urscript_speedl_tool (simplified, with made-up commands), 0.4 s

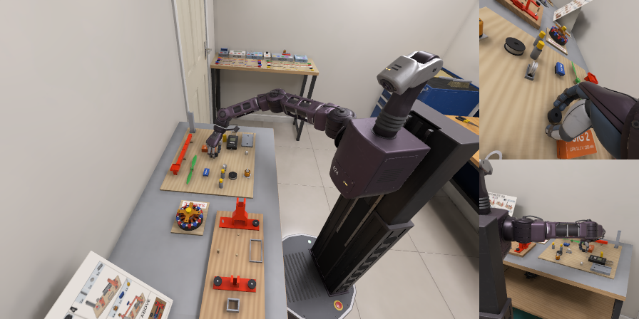R -91 740 870, 0 100 -1, -55 0 -83, 35, tips 13 16 104, 20 63 106, 6 63 105, -8 34 55, -18 33 50. Base. Camera 1614, 3 66 75, 100 -4 0

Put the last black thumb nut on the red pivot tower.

speedl(in_tool([0.001, 0.000, 0.002, 0.00, 0.00, 0.00]), a=5)
rq_move(175)
set_thumb([0.000, 0.010, 0.003])
set_index([0.000, -0.017, 0.000])
set_middle([0.000, -0.012, 0.000])
set_ring([0.000, 0.000, 0.000])
set_little([0.000, 0.000, 0.000])
set_base([0.000, 0.000, 0.000])
